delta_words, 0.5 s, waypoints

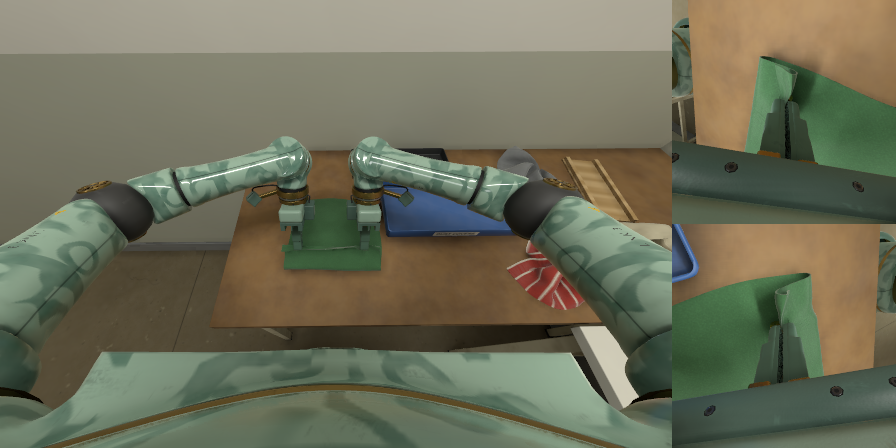R 70 502 256, 1 89 -45, 0 -45 -89, 2. L -95 501 255, -1 89 -45, -1 45 89, 2. Base. Head 0 58. Camera 546, 0 85 53, 100 0 0

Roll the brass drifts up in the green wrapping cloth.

R right 1 down 10 away 9 tipnear 7 close 2 L down 11 away 11 tipnear 7 close 2 B500500500 E500500
